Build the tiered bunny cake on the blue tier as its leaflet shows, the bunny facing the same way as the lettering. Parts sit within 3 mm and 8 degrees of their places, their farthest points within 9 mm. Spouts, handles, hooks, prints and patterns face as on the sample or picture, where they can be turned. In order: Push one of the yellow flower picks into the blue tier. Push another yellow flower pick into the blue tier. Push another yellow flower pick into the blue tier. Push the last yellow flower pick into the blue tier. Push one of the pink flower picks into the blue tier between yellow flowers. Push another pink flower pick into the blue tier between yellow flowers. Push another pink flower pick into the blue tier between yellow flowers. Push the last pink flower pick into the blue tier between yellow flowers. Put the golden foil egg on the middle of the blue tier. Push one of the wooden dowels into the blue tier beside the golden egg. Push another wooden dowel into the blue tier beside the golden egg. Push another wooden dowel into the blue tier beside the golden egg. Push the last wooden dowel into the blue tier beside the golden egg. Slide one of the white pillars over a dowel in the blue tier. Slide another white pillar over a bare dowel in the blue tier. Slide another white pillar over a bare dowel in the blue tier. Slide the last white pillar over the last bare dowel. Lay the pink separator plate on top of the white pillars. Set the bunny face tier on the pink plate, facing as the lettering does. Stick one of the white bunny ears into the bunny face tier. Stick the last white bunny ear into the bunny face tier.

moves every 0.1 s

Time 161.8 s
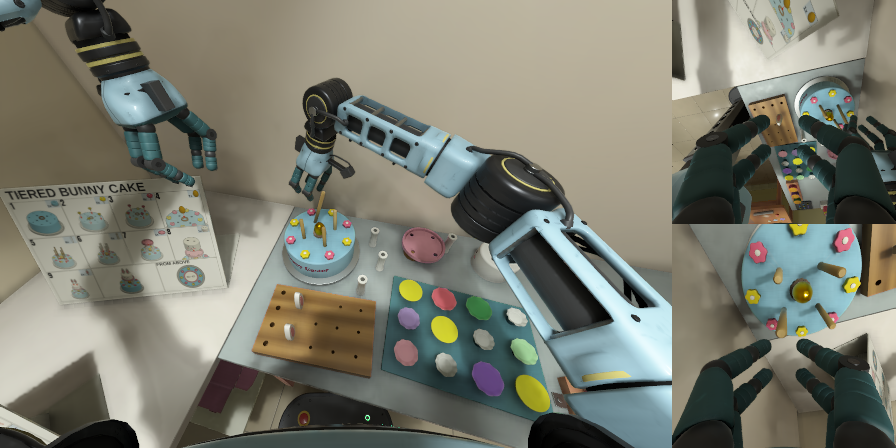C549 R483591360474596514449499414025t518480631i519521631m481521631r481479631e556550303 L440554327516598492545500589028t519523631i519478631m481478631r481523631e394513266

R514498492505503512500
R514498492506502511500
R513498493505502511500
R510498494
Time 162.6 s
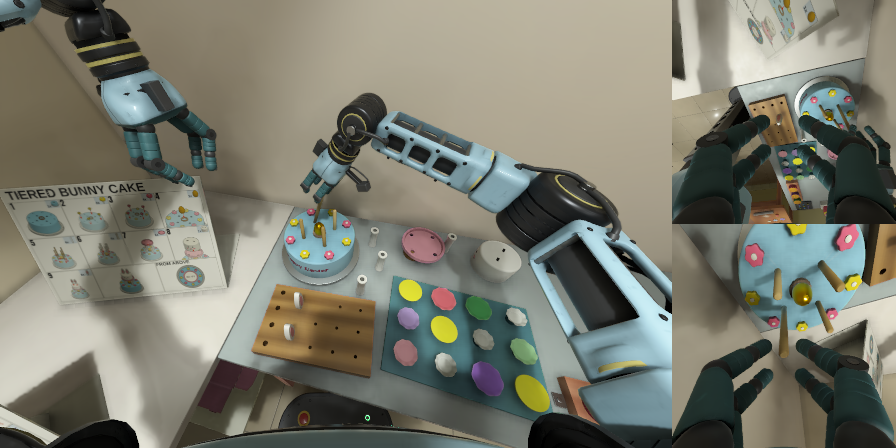C549 R488590358459588523446497416024t518480631i519520631m481520631r481480631e573555302 L440554327516598492545500589028t519523631i519478631m481478631r481523631e394513266

hold
Rt500505500i500495500m500495500r500505500
hold
Rt500505500i500495500m500495500r500505500
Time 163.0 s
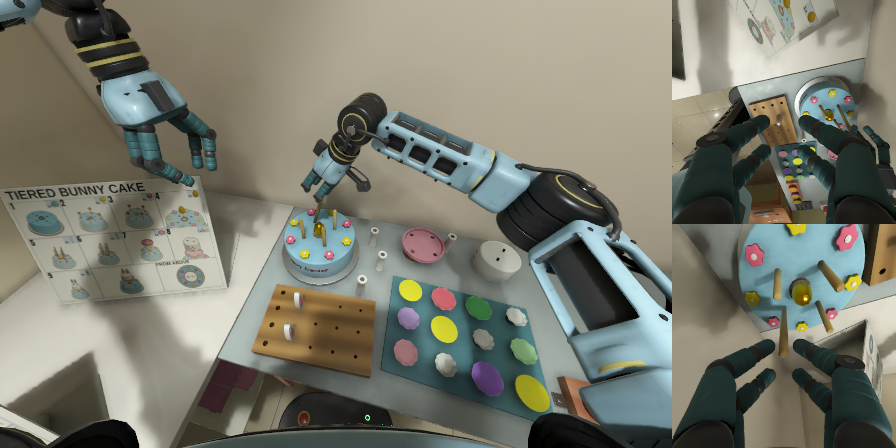C549 R488590358459588523446497416016t518484631i519516631m481516631r481483631e573555302 L440554327516598492545500589028t519523631i519478631m481478631r481523631e394513266

Rt500505500i500495500m500495500r500505500
Rt500505500i500495500m500495500r500505500
Rt500505500i500495500m500495500r500505500
Rt500505500i500495500m500495500r500505500
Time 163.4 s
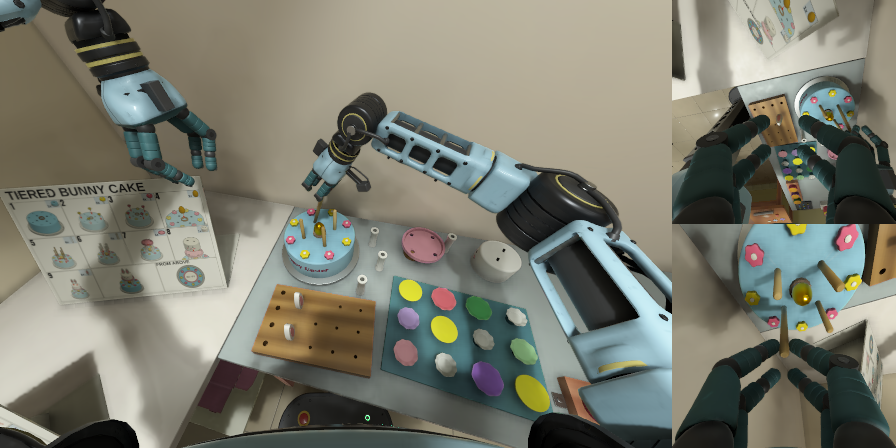C549 R488590358459588523446497416007t518489632i519512632m481511631r481489631e573555302 L440554327516598492545500589028t519523631i519478631m481478631r481523631e394513266

Rt500500499i500500499m500495500r500505500
Rt500499499i500500499m500495500r500505500
Rt500502499i500497499m500499500r500501500
Rt500513496i500482493m500486493r500514493
Rt500522489i500469482m500473482r500527482
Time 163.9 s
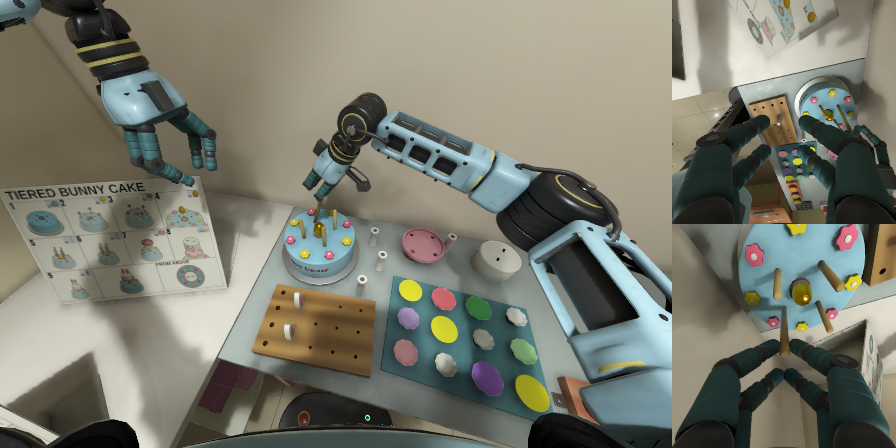C549 R488590358459588523446497416006t518490631i519512631m481506631r481494631e573555302 L440554327516598492545500589028t519523631i519478631m481478631r481523631e394513266

Rt500527484i500461473m500466473r500534473
Ri500461472m500467474
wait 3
Rt500520489i500468480m500474482r500526482
Rt500514493i500476487m500482489r500519489
Rt500512495i500480490m500486492r500515492
hold
Rm500485492
R498499500499500498500
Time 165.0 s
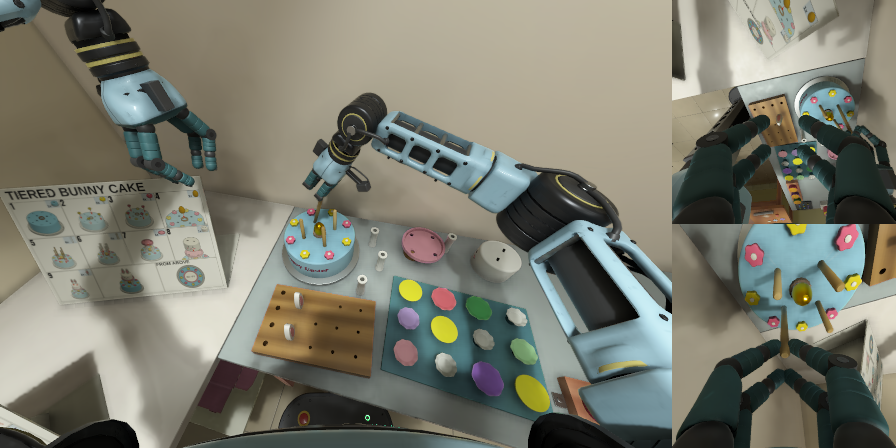C549 R488590358459588523446497416004t518491631i519511631m481506630r481495630e573555302 L440554327516598492545500589028t519523631i519478631m481478631r481523631e394513266

R494499502497500494500
R490499504496500491500
R487499505495500489500
R486499505495500488500
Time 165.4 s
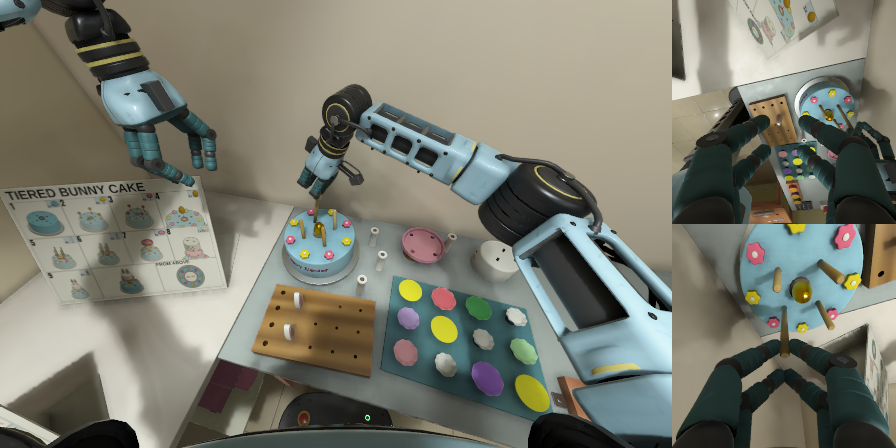C549 R485590359468593519446498416004t518491631i519511631m481506630r481495630e565552303 L440554327516598492545500589028t519523631i519478631m481478631r481523631e394513266

R486500505495500488500
R488500505495500489500t500515492i500476487m500481489r500519489
R490501504496500491500t500518491i500472484m500477486r500522486
R493502502497500494500t500520489i500469481m500474483r500525483
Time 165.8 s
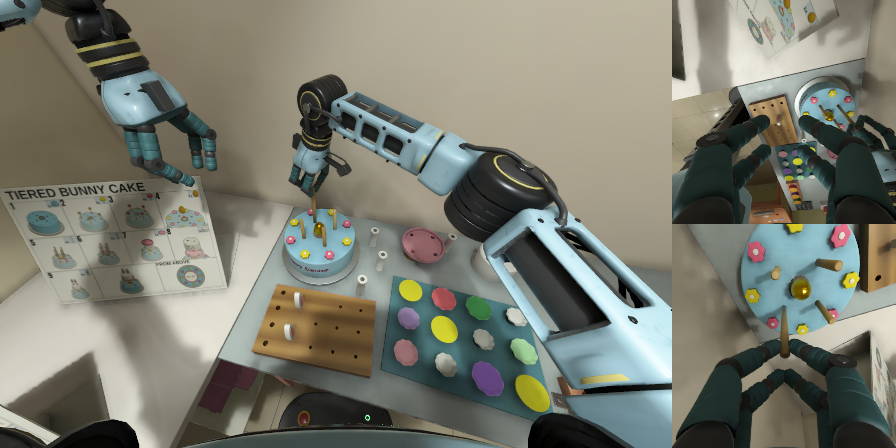C549 R481590361479597513446499416004t518491631i519511631m481505630r481495630e551548303 L440554327516598492545500589028t519523631i519478631m481478631r481523631e394513266

R496504501t501522488i500466478m500471480r500528480
R499505500t501520489i500469481m500474483r500525483
Rt500522488i500466478m500471480r500528480
Rt500524486i500463474m500469477r500531477
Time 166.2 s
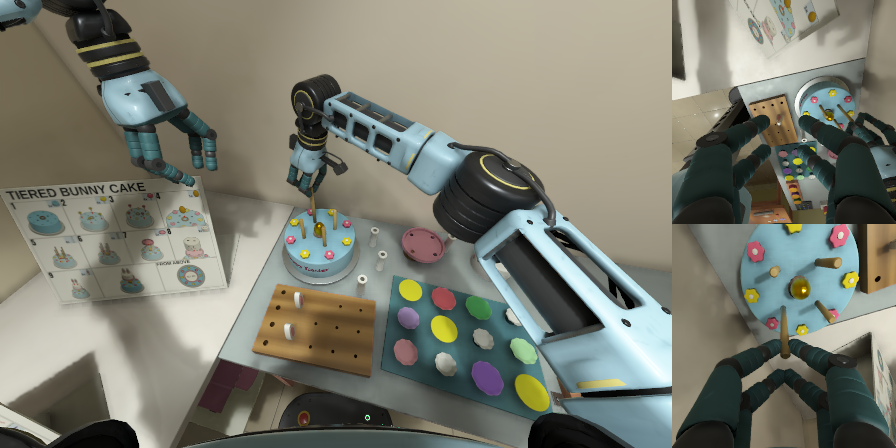C549 R480591362481597512446500416003t518492630i519511631m481505630r481495630e546548303 L440554327516598492545500589028t519523631i519478631m481478631r481523631e394513267

Rt500525485i500462472m500467475r500532475
R501503499
R501503499501500500500i500462473
hold
hold
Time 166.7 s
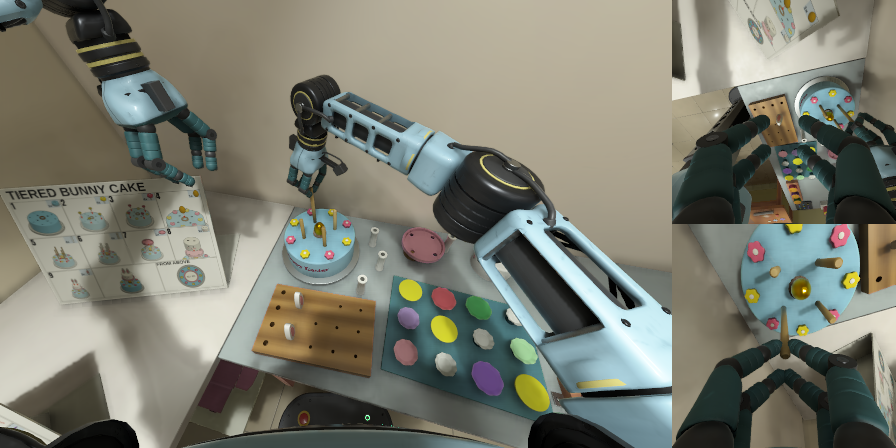C549 R480591362481597512446500416003t518492630i519511631m481505630r481495630e546548303 L440554327516598492545500589028t519523631i519478631m481478631r481523631e394513267

R501502499500501500500t500519490i500470482m500474483r500526483
Rt500507497i500489495m500490495r500510495
R501503499500501501500t500499500i500501500m500501500r500499500
Rt500497500i500503500m500503500r500497500
Rt500495500i500504500m500505500r500495500
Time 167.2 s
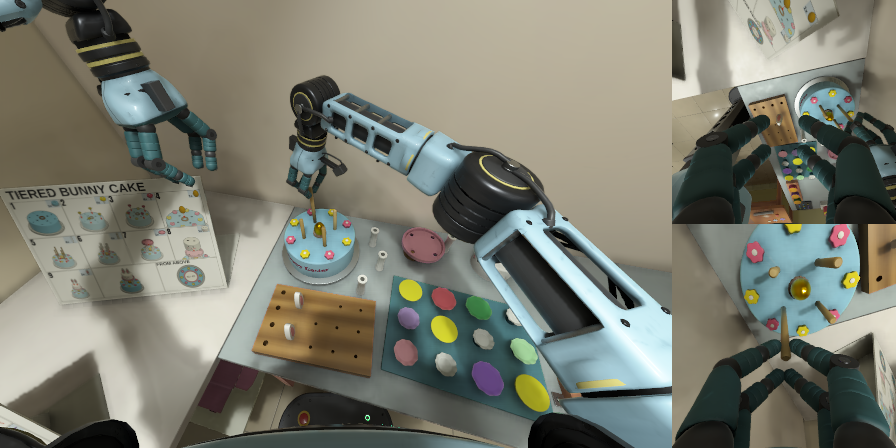C549 R481592361481598512445500416007t518490631i519513631m481507630r481493630e547548302 L440554327516598492545500589028t519523631i519478631m481478631r481523631e394513266

R501498499t500494500i500505499m500507500r500493500
R501491498i500504500m500507501r500493501
R501483498500499500500i500501500
R501478498i500499500
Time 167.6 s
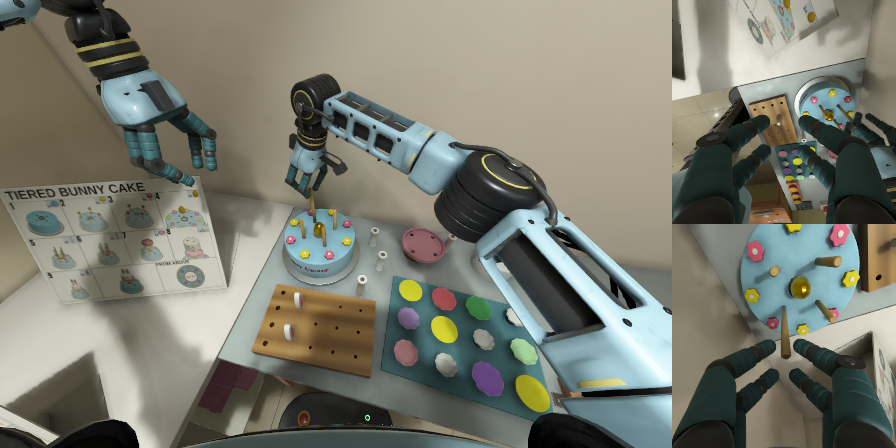C549 R480590361481597512445500416017t518484631i519517631m481514631r481486631e547547302 L440554327516598492545500589028t519523631i519478631m481478631r481523631e394513266

R501478498m500502500r500498500
R501484498
Rm500501500r500499500
hold
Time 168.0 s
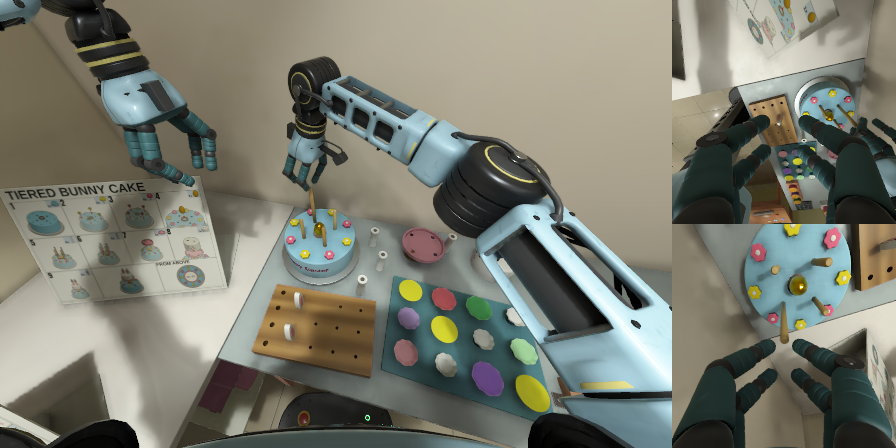C549 R480584361481597512446500416016t518484631i519516631m481516631r481484631e545544302 L440554327516598492545500589028t519523631i519478631m481478631r481523631e394513266

hold
hold
Rt500504500i500495500m500496500r500504500
R501500498501500500500
Rm500496500r500504500
